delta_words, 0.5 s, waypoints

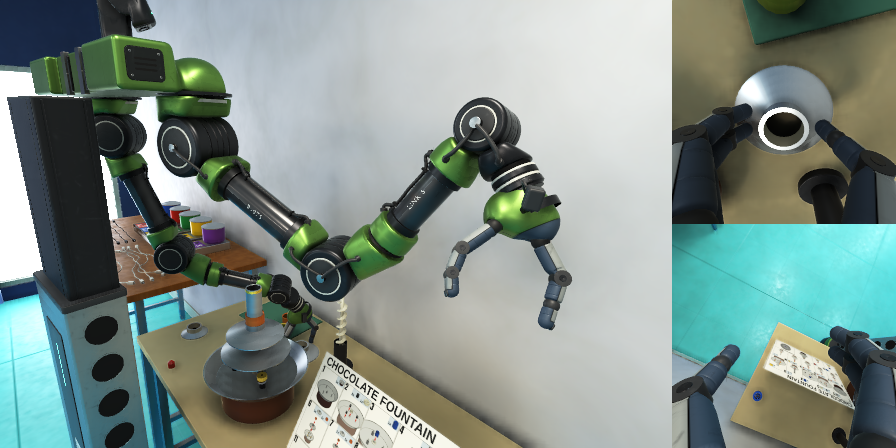R 208 217 422, -31 85 -42, -93 -19 32, 97, tips 0 -58 146, 12 56 147, -12 56 147. L -112 772 1153, 0 100 0, 87 0 49, 67, tips 0 43 145, 12 -42 146, -12 -42 147. Base. Camera 810, 1 28 96, 100 -2 0

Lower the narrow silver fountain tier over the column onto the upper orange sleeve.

R right 0 open 1t500499500i500501500m500501500 L down 1 tipaway 0 close 29t500485501i500500500m500514499 B500500500
